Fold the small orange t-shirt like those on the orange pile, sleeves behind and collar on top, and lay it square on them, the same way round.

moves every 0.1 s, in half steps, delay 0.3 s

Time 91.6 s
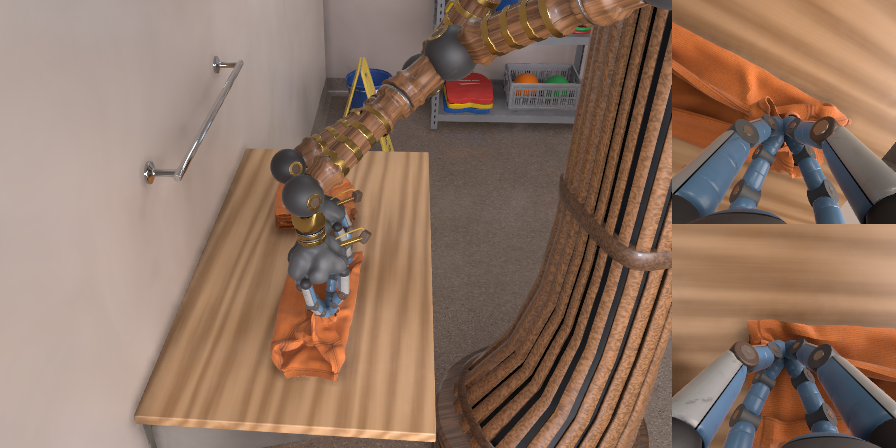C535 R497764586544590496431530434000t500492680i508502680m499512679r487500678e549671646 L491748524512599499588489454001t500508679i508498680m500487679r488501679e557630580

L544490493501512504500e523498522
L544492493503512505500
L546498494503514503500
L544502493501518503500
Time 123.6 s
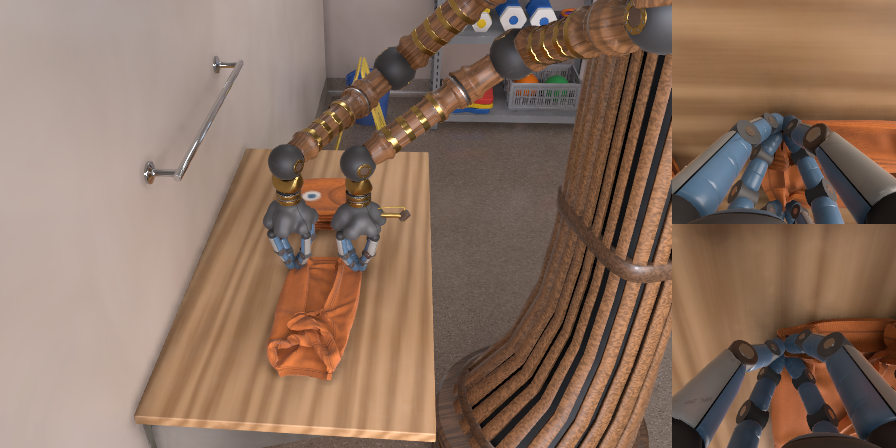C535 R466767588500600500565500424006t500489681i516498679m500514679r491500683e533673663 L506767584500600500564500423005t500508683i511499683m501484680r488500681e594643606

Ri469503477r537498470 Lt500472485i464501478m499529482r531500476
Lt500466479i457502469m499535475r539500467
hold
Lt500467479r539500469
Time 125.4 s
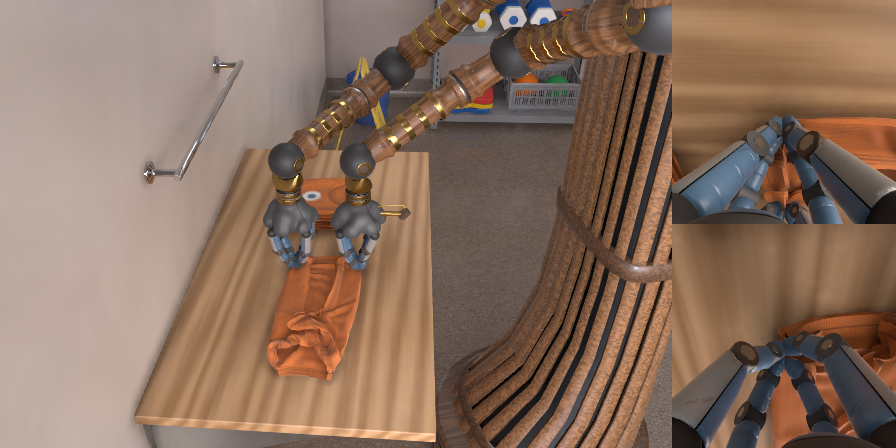C535 R466764587500600500565500424000t500492680i513497677m499512678r491501681e533672664 L506764584500600500564500423001t500507682i508497683m501486679r490499681e595642608

R500470485 L498470485503500499500e486482504
R501470484 L499470483e484482503
R500470481502500501500 L499470483504500499500e484482503
R500470479506500500500 L500472481504500499500
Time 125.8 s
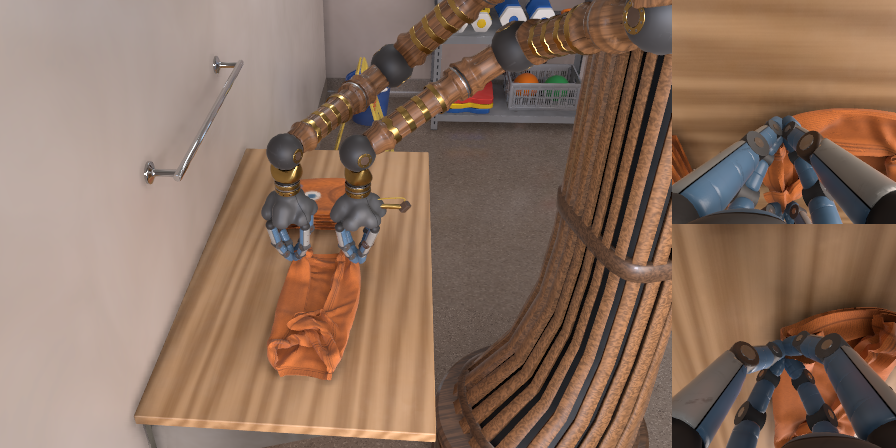C535 R465756585500600500564500424000t500492680i513497677m499512678r491501681e531671664 L506757581500600501564500423001t500507682i508497683m501486679r490499681e594639609

R500472479509500499500 L499474477506500500500
R499472477506500500500 L499474477507500498500
R499474477506500500500 L500474475507498498500
R500474475506500500500 L500474475506498500500
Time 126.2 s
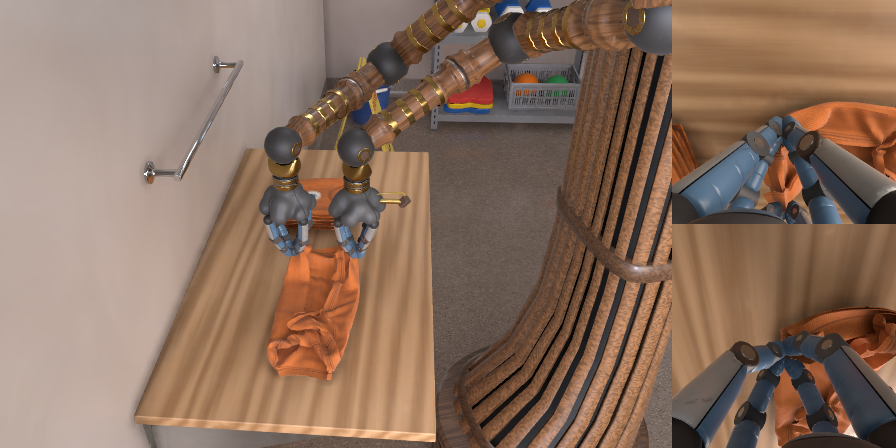C535 R465751581500600503565502424000t500492680i513497677m499512678r491501681e527668661 L505751577500600504564502423001t500507682i508497683m501486679r490499681e592635610

R500474473509500499500 L498476472506500500500
R498476472 L498476472507500498500
R498478472506500500500 L498478472507500498500
R500482475506500500500 L500482475506500500500
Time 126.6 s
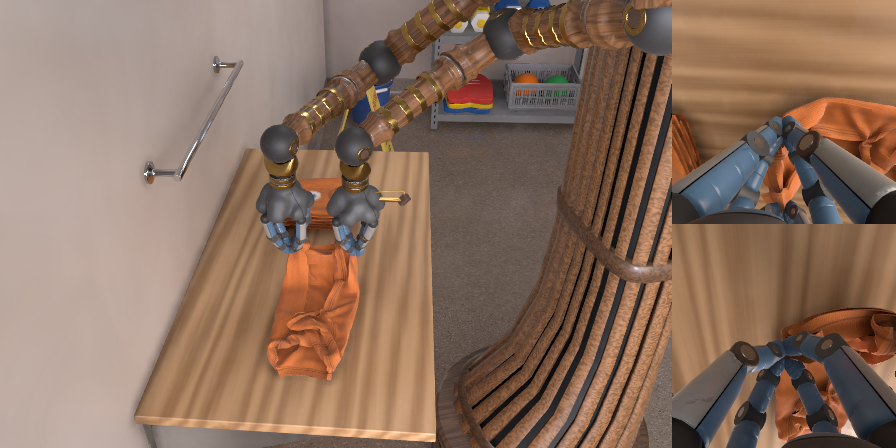C535 R464746576501600508564506424000t500492680i513497677m499512678r491501681e522665655 L505746572501600509565506424001t500507682i508497683m501486679r490499681e589633610

R502486480 L500486479
R502490486502500501500 L502490486503500499500
R501492490502500501500 L503494490
hold
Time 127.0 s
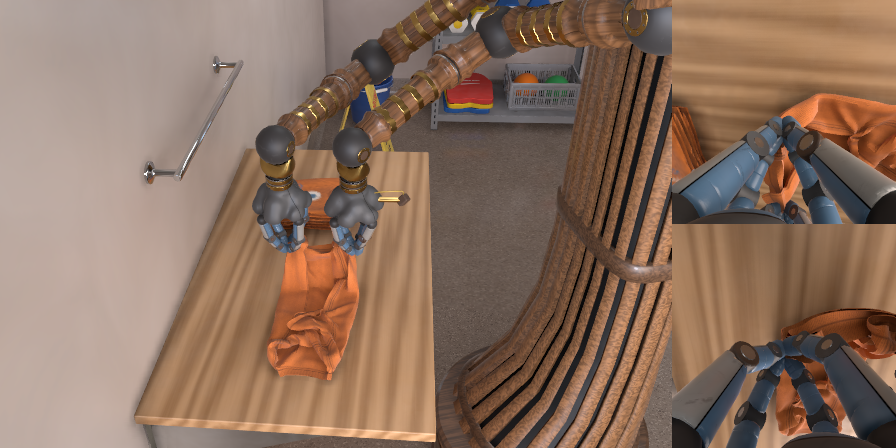C535 R464741571501599513564509424000t500492680i513497677m499512678r491501681e518663650 L504741567501599513565509424001t500507682i508497683m501486679r490499681e585632609

hold
hold
hold
hold
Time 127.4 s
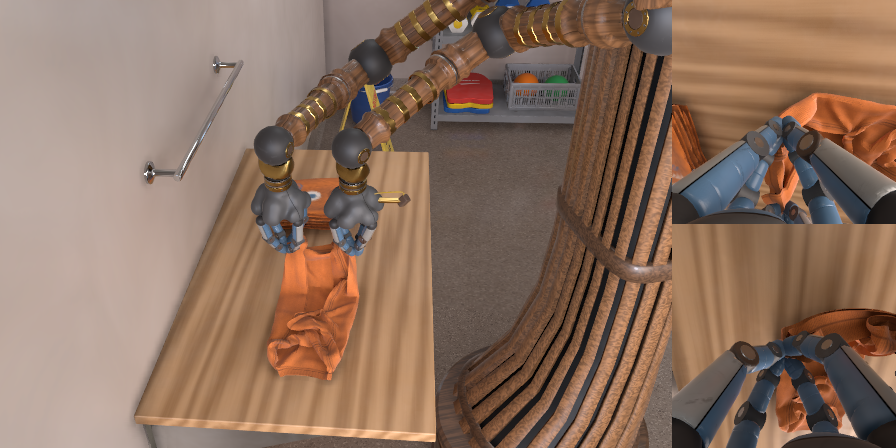C535 R464740569501599514564510424000t500492680i513497677m499512678r491501681e517662648 L504741566502599514565509424001t500507682i508497683m501486679r490499681e584632608

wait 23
R503498503 L501498503e492492500
R504498514500502500500 L503498511502502501500 B501502503
R505498531500504500500 L505498525502504501500 B503506507
R508500542502504501500e510500535 L506500533500504500500 B504509511
R507500544502504501500 L506500540500504500500 B505510512
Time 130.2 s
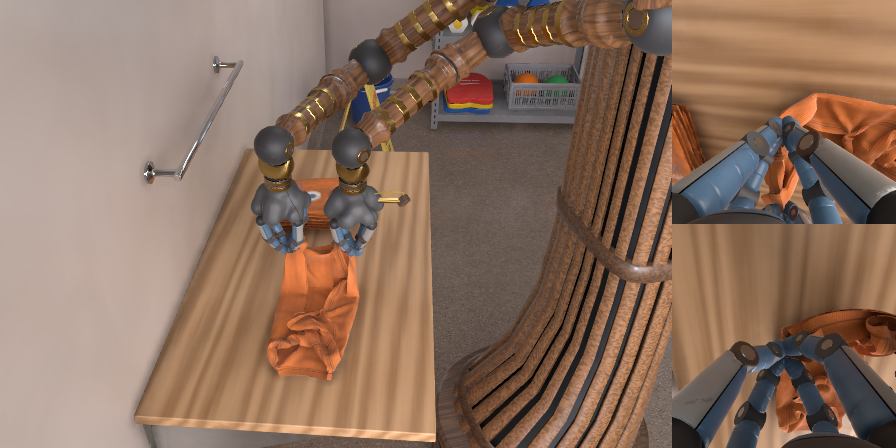C535 R464740570501599513564510424000t500492680i513497677m499512678r491501681e518662649 L504741566502599514565510424001t500507682i508497683m501486679r490498681e584630608

R507498544500504500500 L507498538500506500500 B505510512
R506498540501504498500 L506498533 B504509510
R504498526 L505498523 B502506507
R505498510500502500500 L503498511
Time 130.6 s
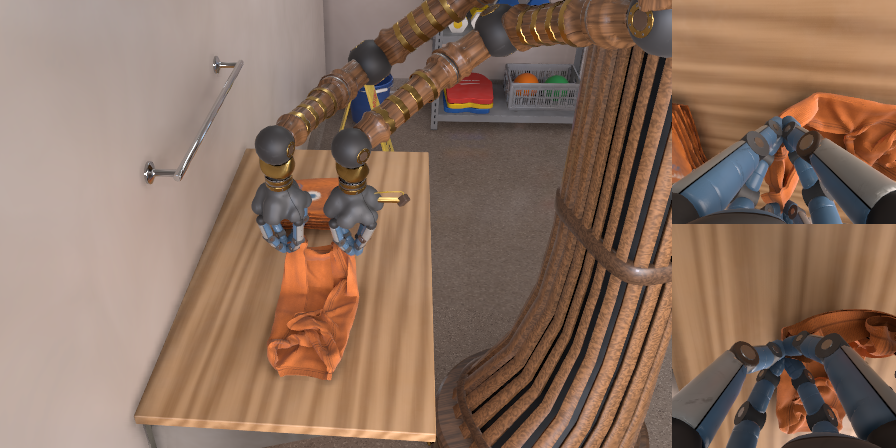C535 R463741570501599514564510424000t500492680i513497677m499512678r491501681e517663649 L504741566502599514564510424001t500507682i508497683m501486679r490498681e586630604

hold
R502498501 L502498501
hold
hold
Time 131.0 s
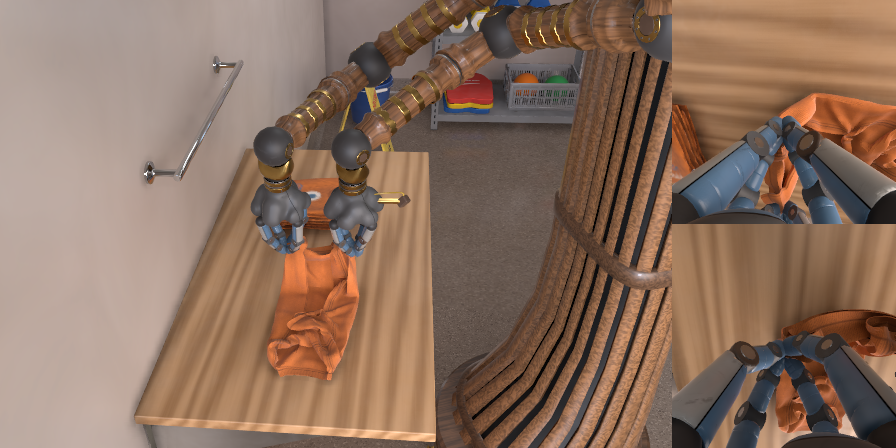C535 R464741570501599513564510424000t500492680i513497677m499512678r491501681e517664649 L504741566502599514565510424001t500507682i508497683m501486679r490498681e586629603

hold
hold
hold
hold
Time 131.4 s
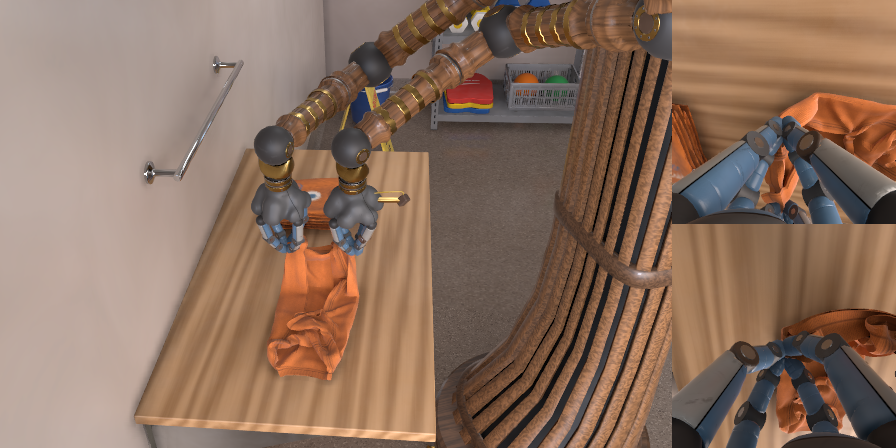C535 R464741570501599514564510424000t500492680i513497677m499512678r491501681e517664649 L504741566502599514565510424001t500507682i508497683m501486679r490498681e586629603

hold
hold
hold
hold
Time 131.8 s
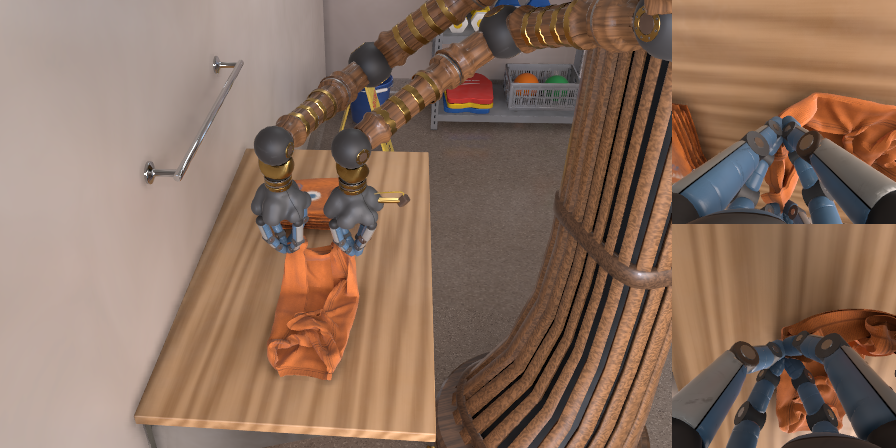C535 R464741570501599514564510424000t500492680i513497677m499512678r491501681e517664649 L504741566502599514565510424001t500507682i508497683m501486679r490498681e586629603

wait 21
Le509528492
Le523556486
L503500497e529566482
Le526564477
Le523564474
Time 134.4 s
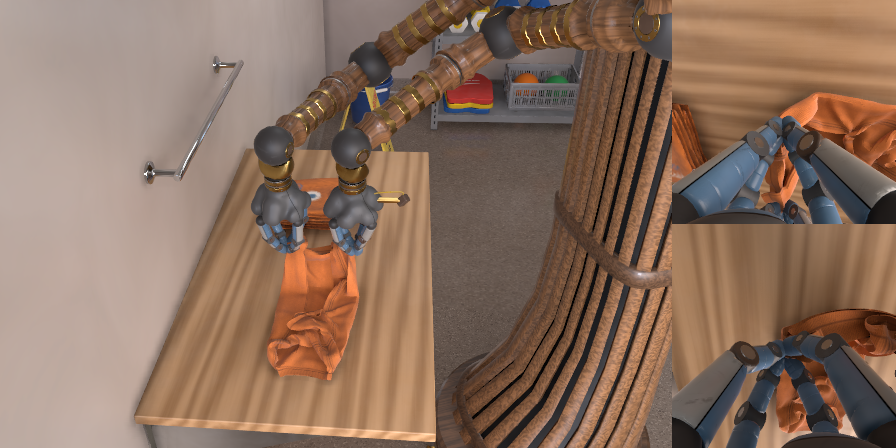C535 R464741570501599514564510424000t500492680i513497677m499512678r491501681e517664649 L504741566502599514565509424001t500507682i508497683m501486679r490498681e590635602

Le522564471
Le520562469
Le517558466
Le516558463
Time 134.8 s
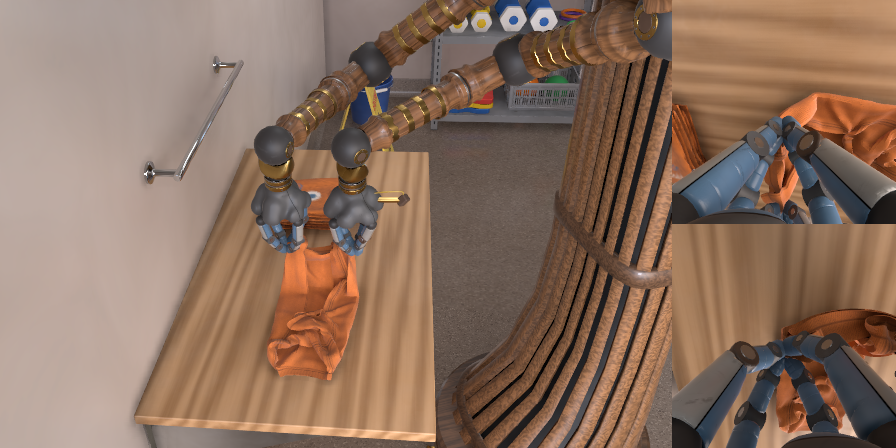C535 R464741570501599514564510424000t500492680i513497677m499512678r491501681e517664649 L504741566502599514565509424001t500507682i508497683m501486679r490498681e596649597

Le513556460
Le511554457
Le510552455
Le506550454
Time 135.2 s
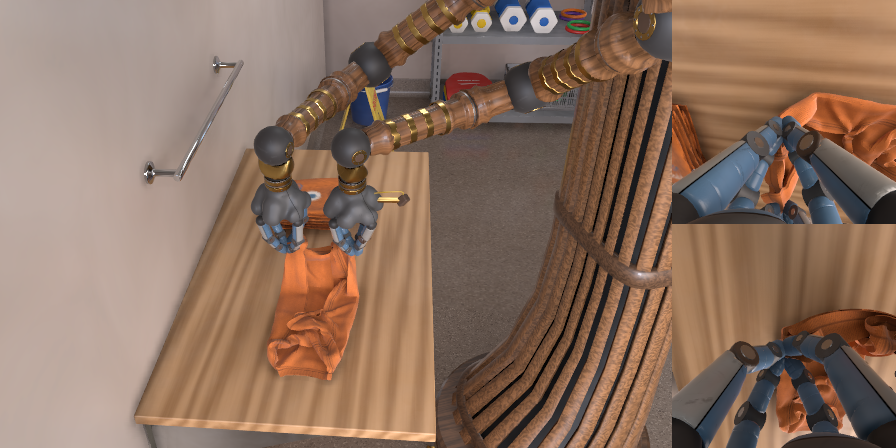C535 R464741570501599514564510424000t500492680i513497677m499512678r491501681e517664649 L504741566502599514565509424001t500507682i508497683m501486679r490498681e601662589

Le505548451
Le503546451
Le501542450
Le499538449
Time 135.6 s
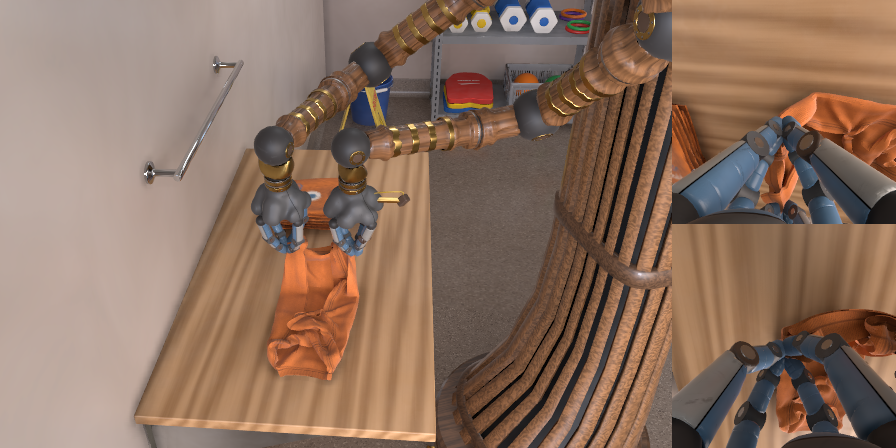C535 R464741570501599514564510424000t500492680i513497677m499512678r491501681e517664649 L504741566502599514565509424001t500507682i508497683m501486679r490498681e605673579

L501498498e497536449
Le495534450
Le495532450
Le493528450
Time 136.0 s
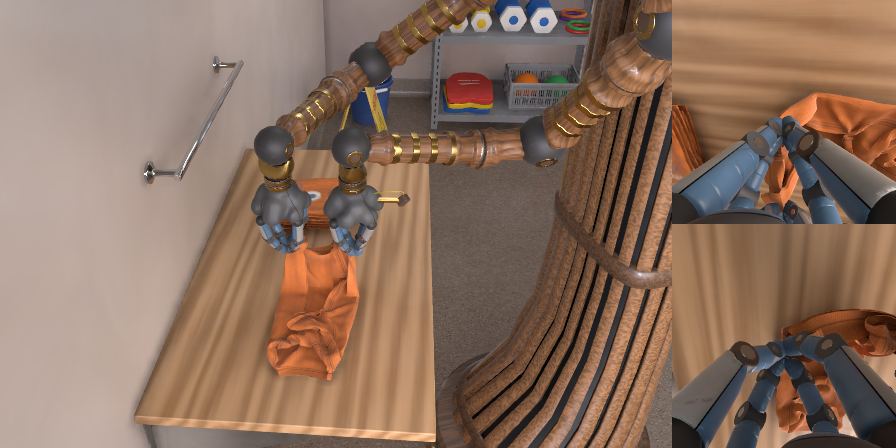C535 R464741570501599514564510424000t500492680i513497677m499512678r491501681e517664649 L504741566502599514565509424001t500507682i508497683m501486679r490498681e606682568

Le492526451
Le492522453
Le491518462
hold
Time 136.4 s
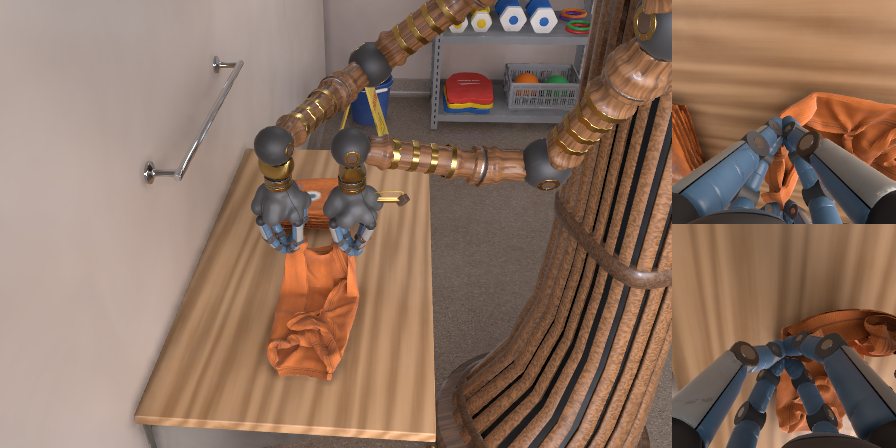C535 R464741570501599514564510424000t500492680i513497677m499512678r491501681e517664649 L504741566502599513565509424001t500507682i508497683m501486679r490498681e605689557

hold
hold
hold
hold
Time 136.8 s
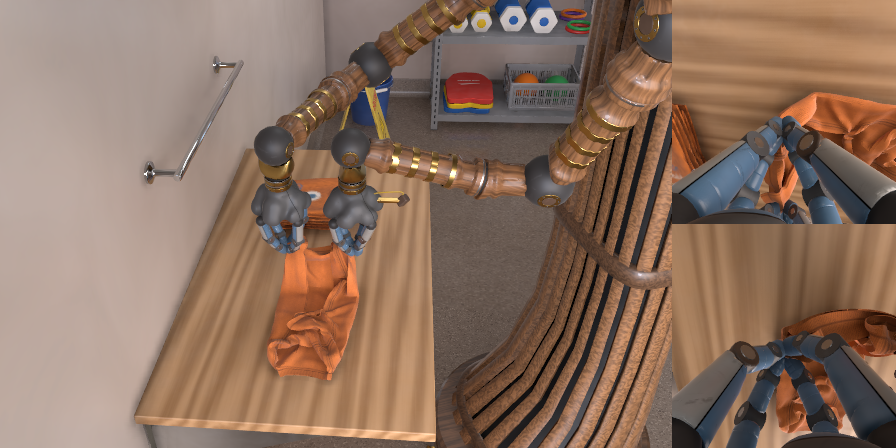C535 R464741570501599514564510424000t500492680i513497677m499512678r491501681e517664649 L504741566502599514565509424001t500507682i508497683m501486679r490498681e605691552

R503498499 L504498499
R503498505 L505498504 B500501501
R505498512500502500500 L503500509 B501502503
R505498516 L504498514500502500500 B502503505
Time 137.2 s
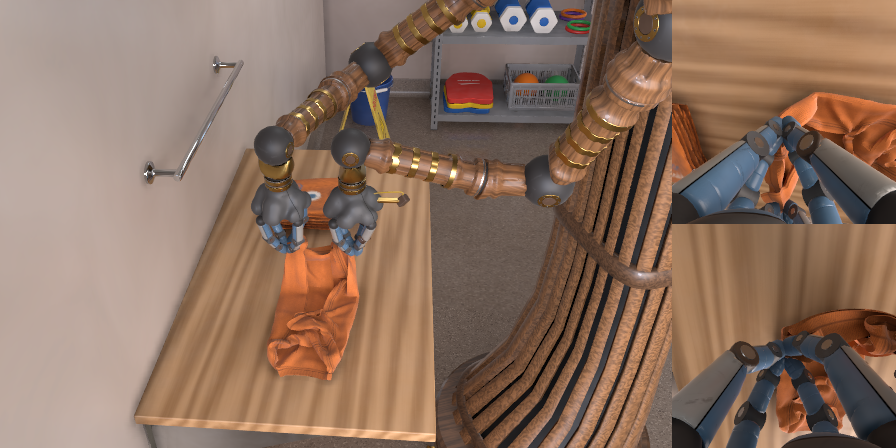C535 R464741570501599514564510424000t500492680i513497677m499512678r491501681e517664649 L504741566502599514565510424001t500507682i508497683m501486679r490498681e605691552

R504498520500502500500 L505498516 B502504506
R504498526 L505498523500504500500 B503506507
R506498533502504501500 L506498529 B504507509
R508498536502504501500 L507498532502504501500 B504508510
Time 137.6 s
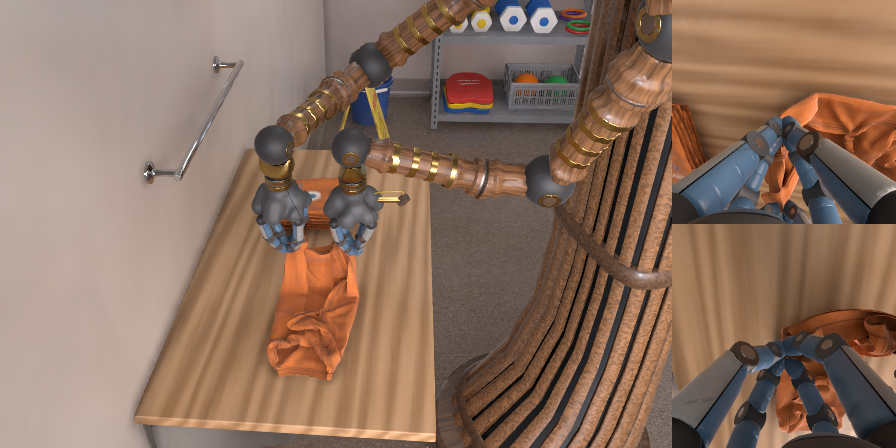C535 R464741570501599513564509424000t500492680i513497677m499512678r491501681e518665649 L504741566502599514565509425001t500507682i508497683m501486679r490498681e605691551

R508498542500504500500 L508500536502504501500 B504508511
R510498549500506500500 L508498542500504500500 B504509512
R510498554501506498500 L508498547500506500500 B505510514
R509498557501506498500 L508498549499506502500e499486523 B506511515
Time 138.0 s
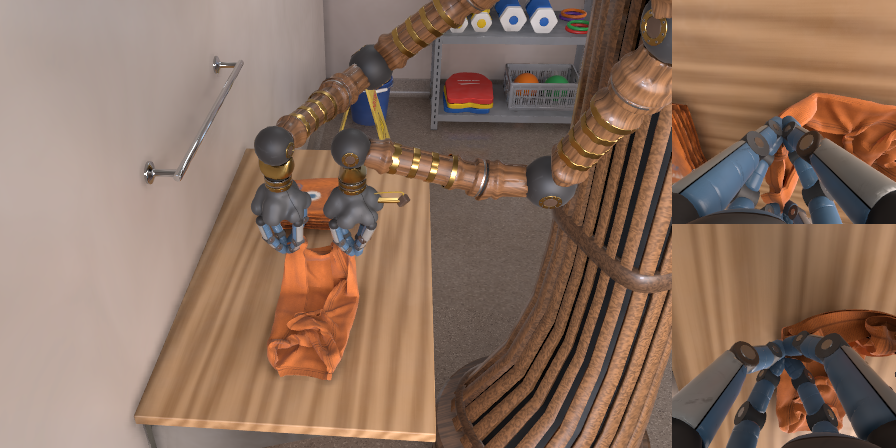C535 R464740570501599513564510424000t500492680i513497677m499512678r491501681e518666649 L504741566502599514565510425001t500507682i508497683m501486679r490498681e605690549

R509498559502506501500 L508498549499506502500e500486525 B506512516
R510500562502506501500 L508498555502506501500 B506513517
R511498566500506500500 L511498558502506501500 B506514518
R511496571500508500500 L512498561500508500500 B507514518
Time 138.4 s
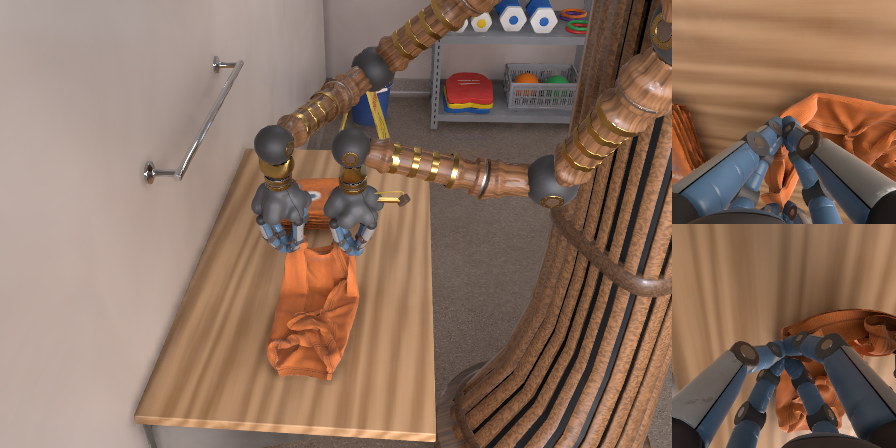C535 R464741570501599513564510424000t500492680i513497677m499512678r491501681e519667648 L504741566502599514565509424001t500507682i508497683m501486679r490498681e606688547

R511498573503508499500 L510498562500508500500 B507514519
R510498574503508499500e528494551 L509498564500508500500 B507514520
R510498576500508500500 L509498564502508501500 B507515520
R511498577500508500500 L511498564502508501500e499482529 B508515520
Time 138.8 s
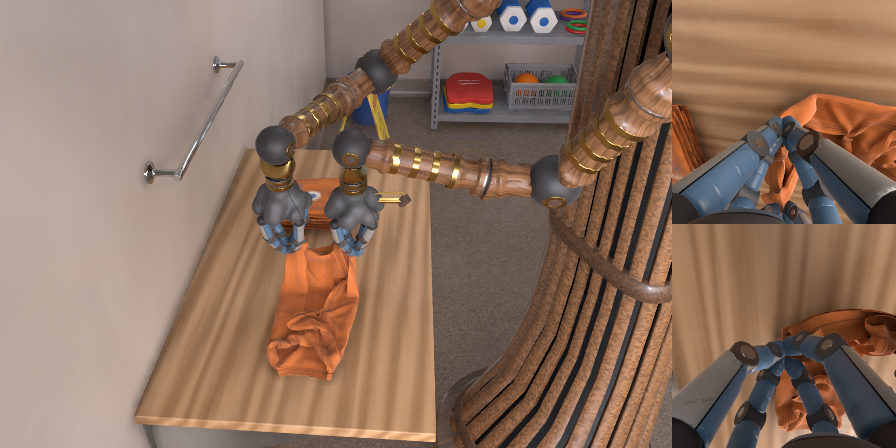C535 R464741569501599514565510424000t500492680i513497677m499512678r491501681e521668646 L504741565502599514565509425001t500507682i508497683m501486679r490498681e605686543

R514498576503508499500 L513498567502506501500 B508515520
R511498577503508499500 L511496566499506502500 B507515520
R510498576500508500500 L511498564499508502500 B507515520
R512498575500506500500 L511498566502508501500 B507515520
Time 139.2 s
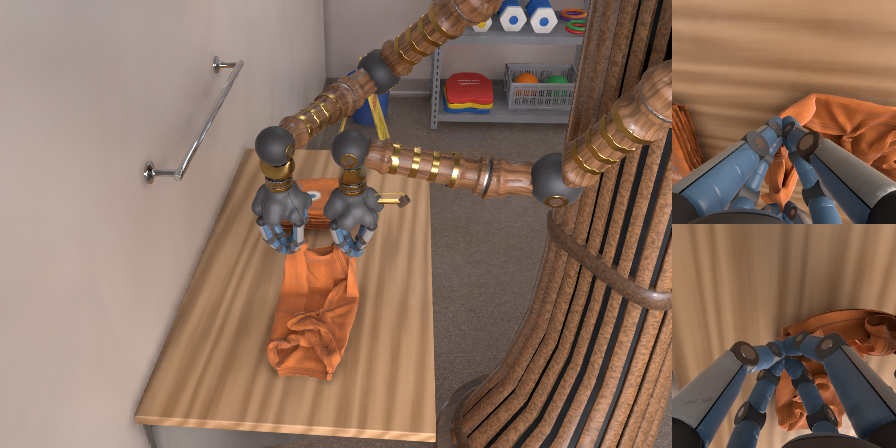C535 R464741569501599514564510424000t500492680i513497677m499512678r491501681e523667645 L504741565502599514566509425001t500507682i508497683m501486679r490498681e606682539

R512498575501506498500 L511498564502508501500 B507515520
R511498573503508499500 L510498562500508500500e494478527 B507515519
R511498571502508501500 L510496562500508500500e494476527 B507514518
R510498568500506500500 L509496559500506500500e493478523 B507513518
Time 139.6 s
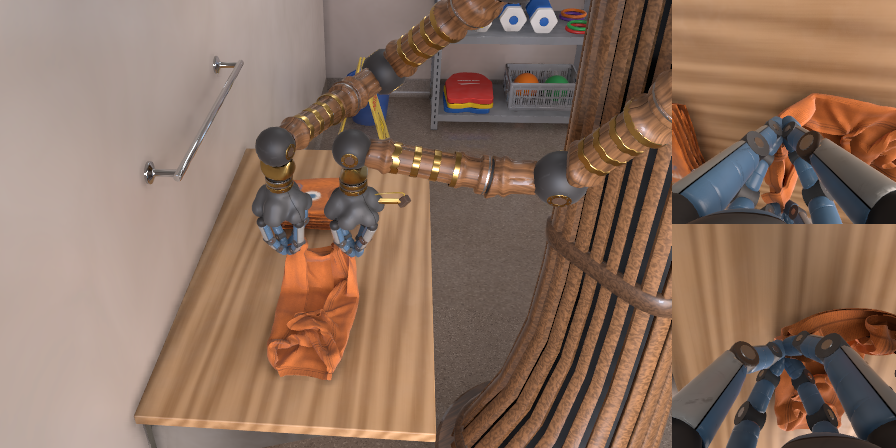C535 R464741568501599513565509425000t500492680i513497677m499512678r491501681e526666642 L504741565502599514565509425001t500507682i508497683m501486679r490498681e606680535

R509498566501506498500 L510498555502506501500e494482519 B507513517
R508498561501508498500 L509498553502506501500 B506512516
R509496557500506500500 L508498549501506503500 B505511515
R510496555502504501500 L508496547499506502500 B505511515
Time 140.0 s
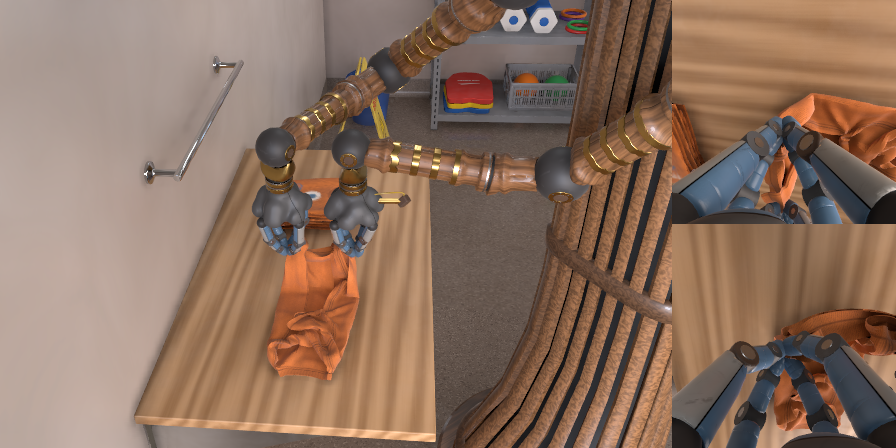C535 R464741568501599513565509425000t500492680i513497677m499512678r491501681e529664639 L504741564502599514566509425001t500507682i508497683m501486679r490498681e605675532

R509498551502506501500 L510498543500504500500 B505510513
R508498542 L507498538502504501500 B505509512
R506498540500504500500 L504498533502504501500 B504508511
R506498535500504500500 L506498529500504500500 B503507509
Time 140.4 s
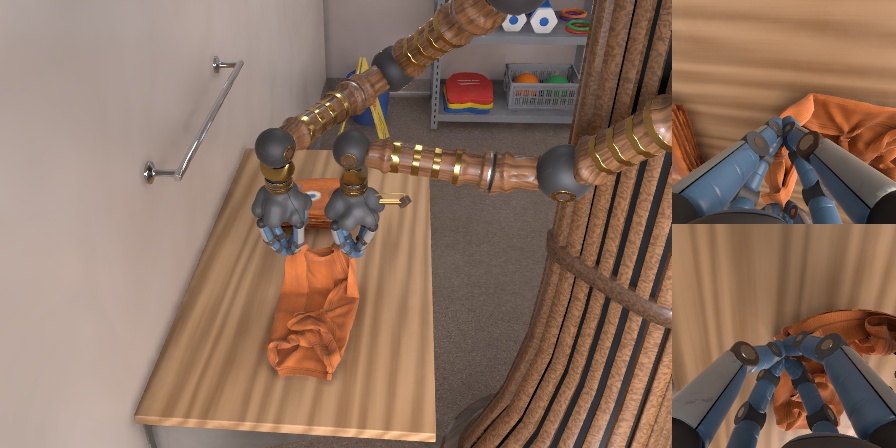C535 R464741567501599514565510425000t500492680i513497677m499512678r491501681e531662636 L504741564502599514566509425001t500507682i508497683m501486679r490498681e605672529

R506498529 L505498525 B503506507
R505498525500502500500 L506498521500502500500 B503505506
R505498518 L504496514 B502503505
R505498512500502500500 L503498509 B501502504
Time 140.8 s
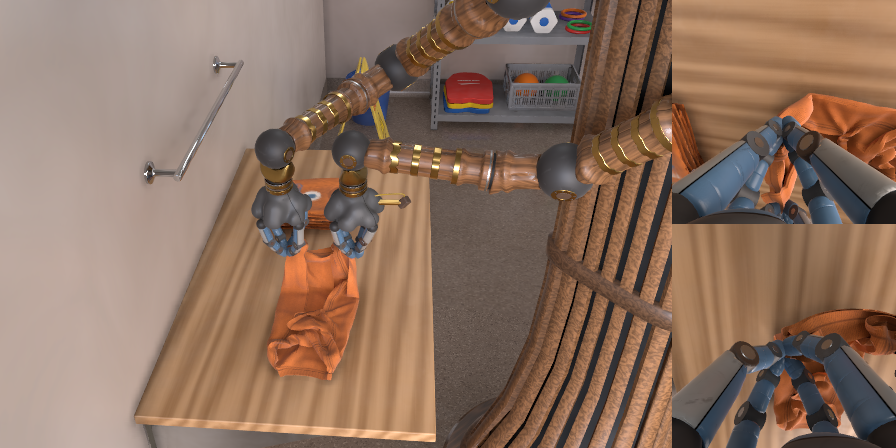C535 R464741567501599514566510425000t500492680i513497677m499512678r491501681e533660634 L504741564502599514566509425001t500507682i508497683m501486679r490498681e604670526

R502498507
L503498503
hold
hold
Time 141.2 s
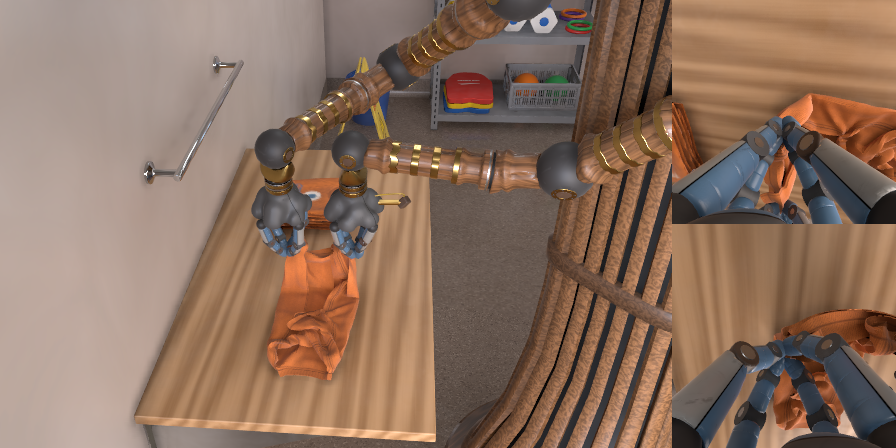C535 R464741567501599514565510425000t500492680i513497677m499512678r491501681e534660633 L504741563502599514566509426001t500507682i508497683m501486679r490498681e604669526

hold
hold
hold
hold
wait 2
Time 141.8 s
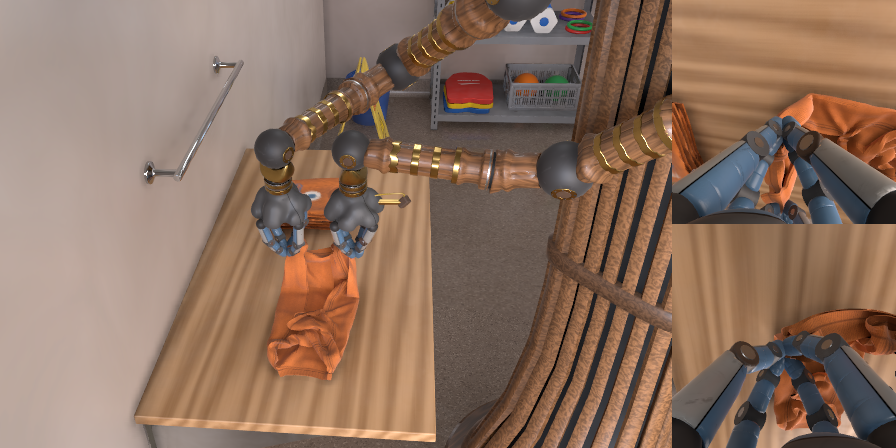C535 R464741567501599514565510425000t500492680i513497677m499512678r491501681e533660633 L504741564502599514566509426001t500507682i508497683m501486679r490498681e604669526

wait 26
R501496496502500501500e487490500 L503496497502500501500
R500492492504500499500e473480500 L503492490504500499500
R500488485506500500500e462478494 L501490484506500500500
R500488481509500499500e455476490 L500488481510500501500
R501486477513500500500e442468486 L501488477513502500500
R500486475515502498500e433462479 L500488473513502500500
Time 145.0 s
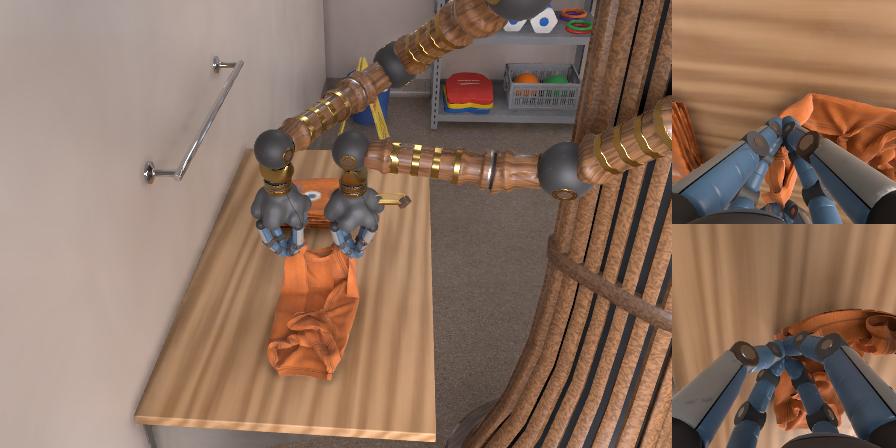C535 R464740566501599516565511425000t500492680i513497677m499512678r491501681e529657633 L504740562502599516566511426001t500507682i508497683m501486679r490498681e604670525

R499486468515502498500e435474467 L498488468515502498500
R498486466518500497500e440488456 L498486466517502499500
R499490464518500497500e436482451 L499490464519500500500
R499492464519500500500e428468448 L499492464519500500500
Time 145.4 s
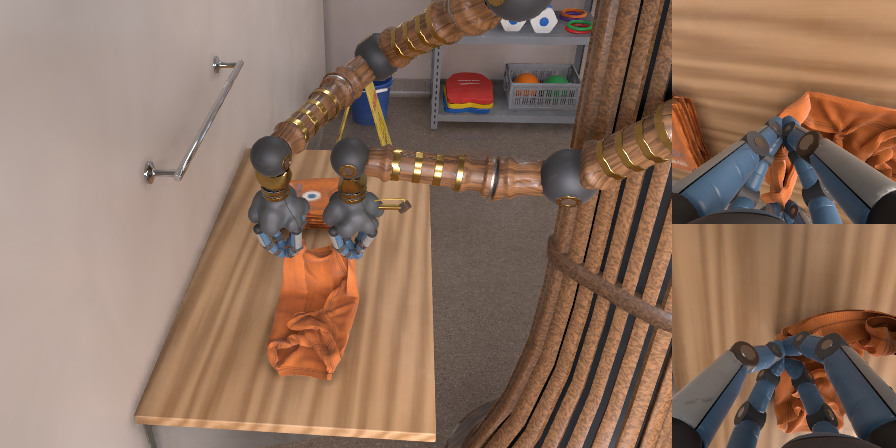C535 R463737561502597525565518426000t500492680i513497677m499511678r491501681e515650628 L503737558502597525566518427001t500507682i508497683m501486679r490498681e605673522

R499494464519500500500e426462443 L499496464517502499500r539502470
R497496463518502497500e427462437 L499498464517502499500
R497500463518502497500e432466430 L499500464520500498500m499534475
R499502464520500498500t500527482e438470424 L497504461520500498500
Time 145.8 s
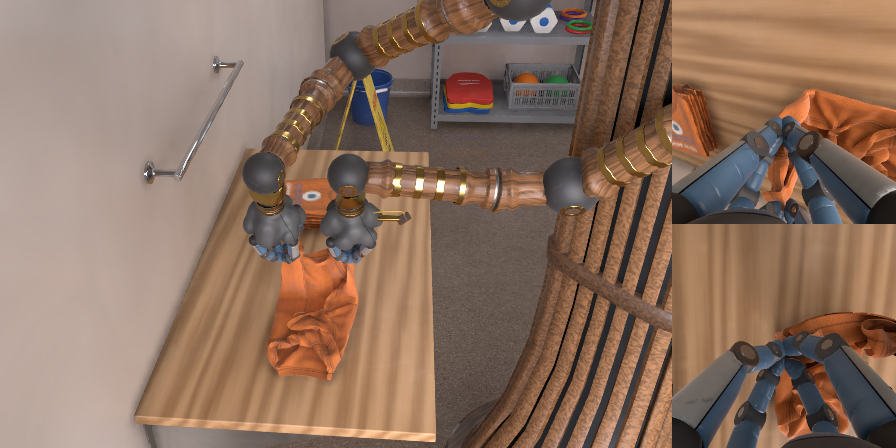C535 R462736553503592540565529430000t500492680i513497677m499511678r491501681e501644617 L502736549503592540565528429001t500507682i508497683m501486679r490498681e605676518

R499506462520500498500e442472417 L499508462520500498500
R499510462520500498500e450476413 L499510462520500498500
R497510461517500499500e462490415 L499514462520500498500
R499512464517500499500e468494415 L499514462519500500500
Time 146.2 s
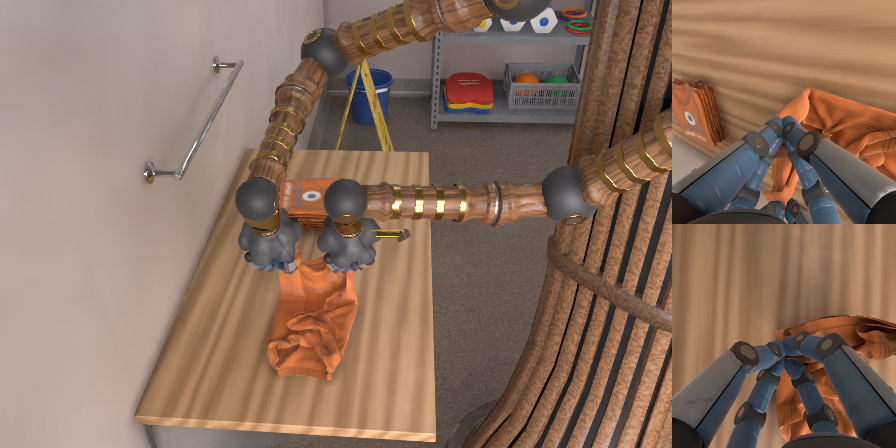C535 R461736546505586551565536433000t500492680i513497677m499511678r491501681e487637600 L501736543504586551565536433001t500507682i508497683m501486679r490498681e603677514

R498514466519500500500e470494409 L500516466519500500500
R498514468520498498500e480502410 L498516468520500498500
R499516468518500497500e492516418 L499516468518500497500
R501518471517500499500 L499516470517500499500
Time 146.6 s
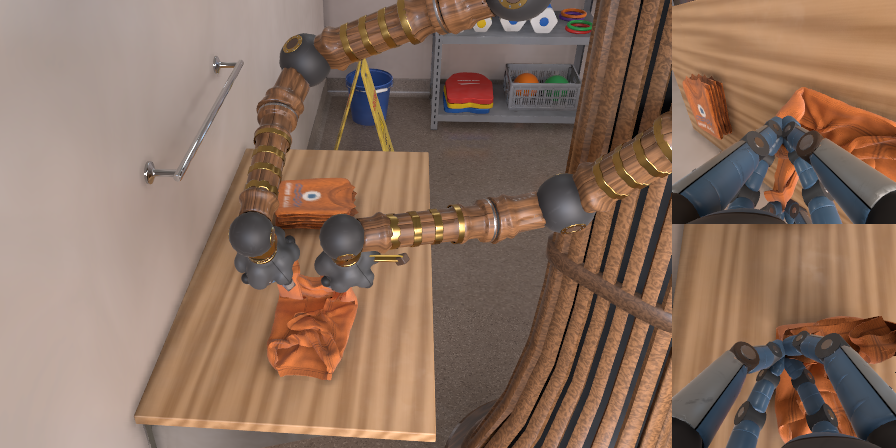C535 R460740538506576564566546440000t500492680i513497677m499511678r491501681e479635581 L501740534505576564566546440001t500507682i508497683m500486678r490498681e600679509

R500520473517500499500 L500520473517500499500
R500522473517500499500 L500522473517500499500
R500524473516498501500 L500526473517500499500
R501526475515498500500 L500526475517500499500
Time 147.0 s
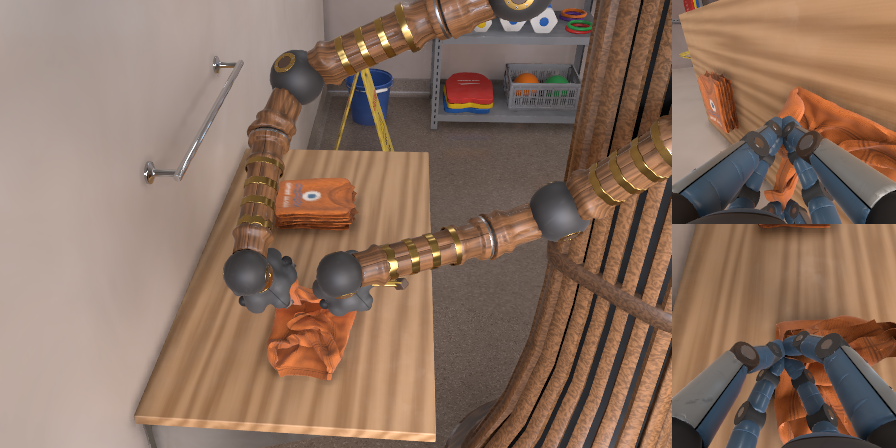C535 R459744532507567574566552447000t500492680i513497677m499511678r491501681e478639563 L500744528506567574566553447000t500507682i508496683m500487678r490498681e595678503

R500526479515498500500 L500524479515500498500
R502524482513500500500 L502524482513500500500
R501520484511500499500 L503522484511500499500
R502516488509498499500 L502518486509498499500
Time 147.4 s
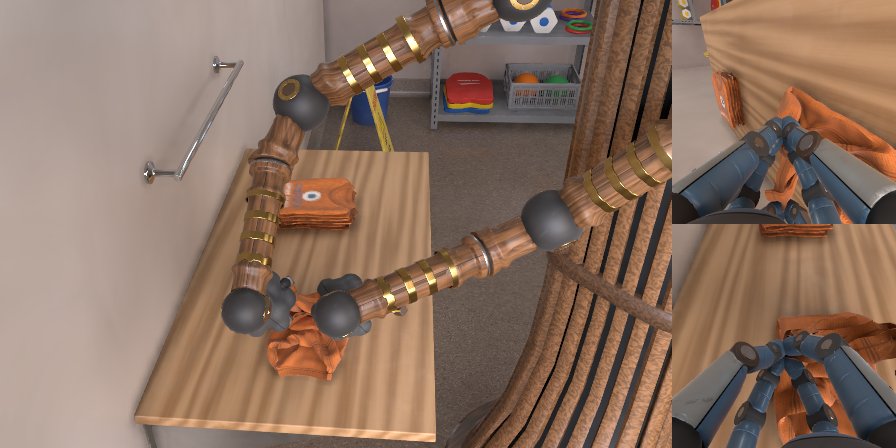C535 R459749527508557582567558454000t500492680i513497677m499511678r491501681e482646547 L499749523507557582567558454000t500506682i508496683m500487678r490498681e590678496

R502512492506498500500 L501512490506498500500
R504508495504498501500 L502508494504500501500
hold
hold
